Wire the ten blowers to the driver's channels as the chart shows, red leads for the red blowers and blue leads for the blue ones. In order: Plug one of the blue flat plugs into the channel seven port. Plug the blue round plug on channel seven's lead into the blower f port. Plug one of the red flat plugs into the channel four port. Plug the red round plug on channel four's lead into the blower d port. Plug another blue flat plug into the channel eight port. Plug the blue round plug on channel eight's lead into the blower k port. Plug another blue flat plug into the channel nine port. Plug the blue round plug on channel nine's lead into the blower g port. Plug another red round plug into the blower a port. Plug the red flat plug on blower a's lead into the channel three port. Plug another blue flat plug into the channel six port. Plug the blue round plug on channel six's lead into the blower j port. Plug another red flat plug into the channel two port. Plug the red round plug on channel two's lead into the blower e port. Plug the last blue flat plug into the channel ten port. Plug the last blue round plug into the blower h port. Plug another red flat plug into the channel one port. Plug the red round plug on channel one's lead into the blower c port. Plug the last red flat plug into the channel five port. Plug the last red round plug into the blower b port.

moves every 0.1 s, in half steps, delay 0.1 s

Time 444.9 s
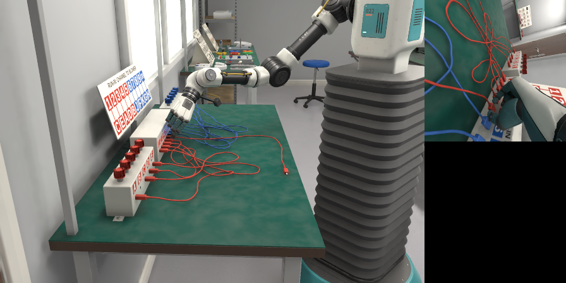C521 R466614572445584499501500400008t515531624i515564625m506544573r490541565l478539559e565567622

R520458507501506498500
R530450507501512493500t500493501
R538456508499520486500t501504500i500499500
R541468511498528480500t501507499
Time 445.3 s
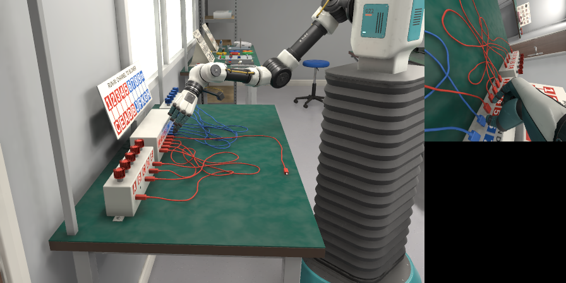C521 R470607574447585502497500400018t514521626i515565626m506544574r490540566l478539559e567569626

R541482513497532479500t501508499
R540490515497532479500
R537494518495532478500
R537496518492532478500
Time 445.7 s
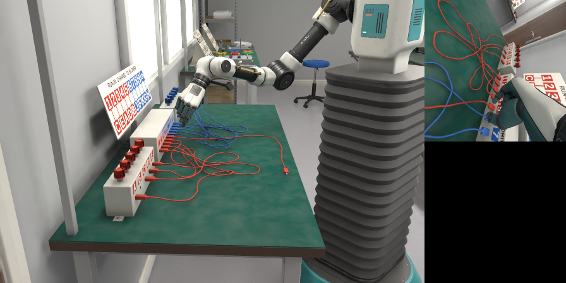C521 R478603577462592510476500403010t515529625i515564626m506544574r490540566l478539559e571572629

R537498518491532480500
R537500518491532480500
R537500518490532481500
R536500519488532483500
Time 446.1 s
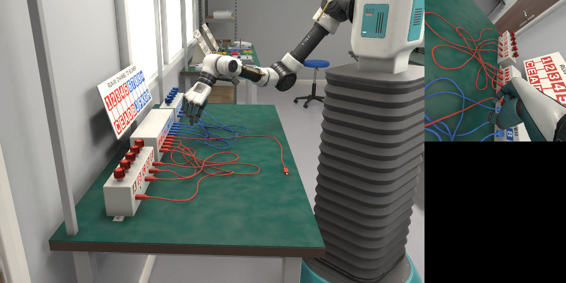C521 R486604581479597511454500411009t515529625i515564626m506544574r490540566l478539559e574574634

R537500521487532481500
R537500521486532483500
R537500521486532483500
R539500519484534484500
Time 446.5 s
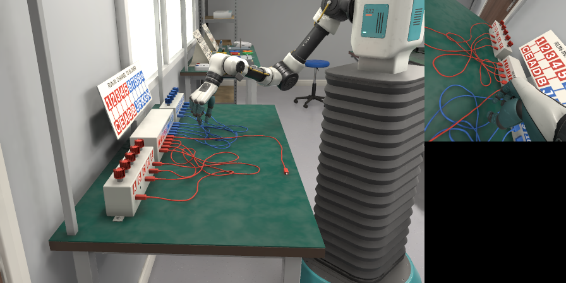C521 R494605585494600505434500425009t515529625i515564626m506544574r490540566l478539559e578575643

R539500519483532486500
R539500519482532487500
R537500521482532487500
R537502521482532487500
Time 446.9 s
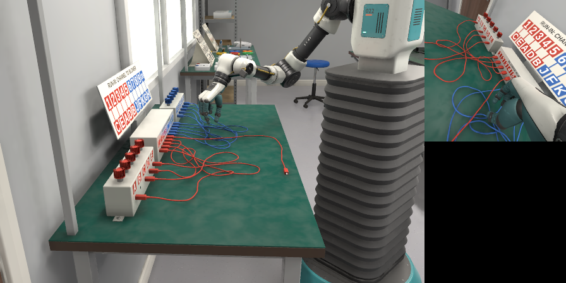C521 R503605589505600492418499443009t515529625i515564626m506544574r490540566l478539559e583574655

R537502521481532489500
R540502521479532491500
R540502521478532492500
R540502521477532494500
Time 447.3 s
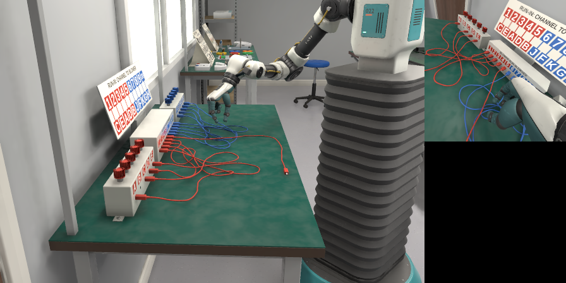C521 R511606593509597477407500464009t515529625i515564626m506544574r490540566l478539559e589569668

R540502521478534495500
R540504521478532495500
R539504519478530498500
R536504517480528499500
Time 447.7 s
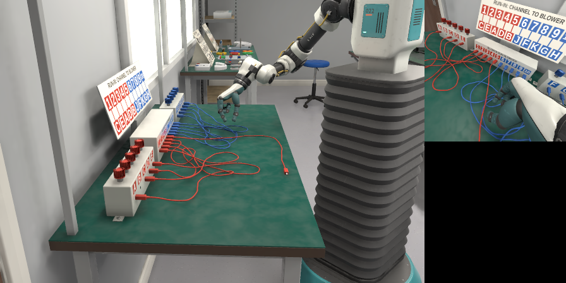C521 R519607598505591459401500487009t515529625i515564626m506544574r490540566l478539559e596563681

R529502512483524499500
R522500508487518500500
R513500503493510499500
hold
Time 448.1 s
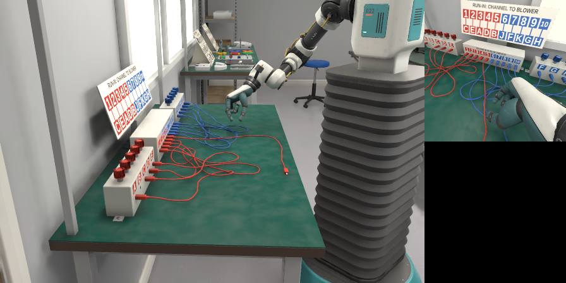C521 R525607601497585448400499505009t515529625i515564626m506544574r490540566l478539559e603560687

hold
hold
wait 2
R498500496
hold
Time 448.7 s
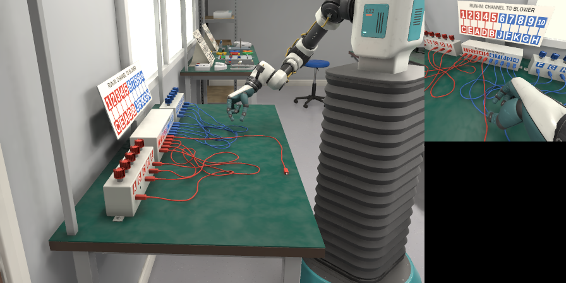C521 R526608601497585447400500506009t515529625i515564626m506544574r490540566l478539559e603560687

hold
hold
B501503500
B503510500
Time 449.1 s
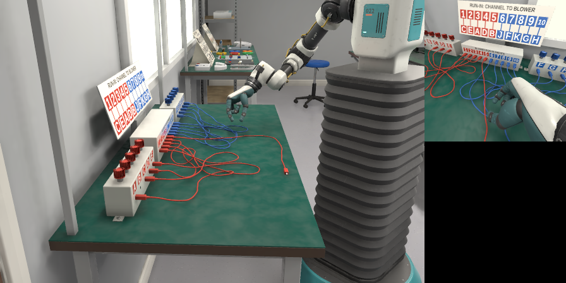C521 R525608601497585447400500506009t515529625i515564626m506544574r490540566l478539559e604560686

B506521500
R502496491502502501500 B509533500
B512543500
B515551500
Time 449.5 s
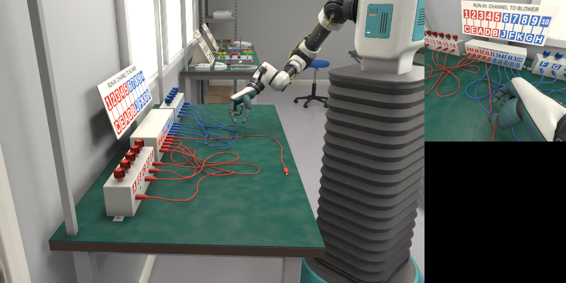C521 R528608594496585447400500507009t515529625i515564626m506544574r490540566l478539559e608561678

B517557500
B518562500
B518563500
B519564500
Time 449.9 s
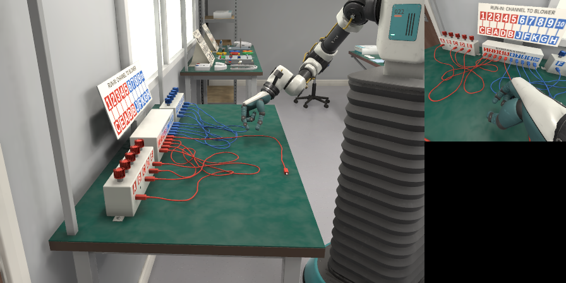C521 R539608570496585447400500507009t515529625i515564626m506544574r490540566l478539559e618561655

B518562500
B516557500
B515552500
B513544500
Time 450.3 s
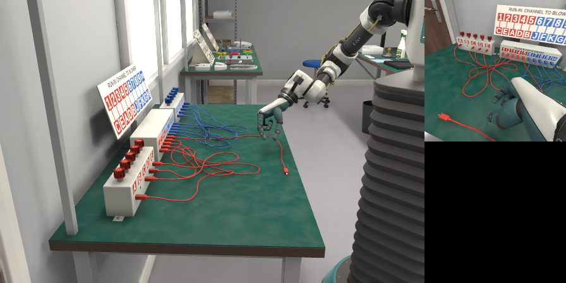C521 R551608545496585448400499507009t515529625i515564626m506544574r490540566l478539559e629561631

B510535500
B506523500
B504513500
hold
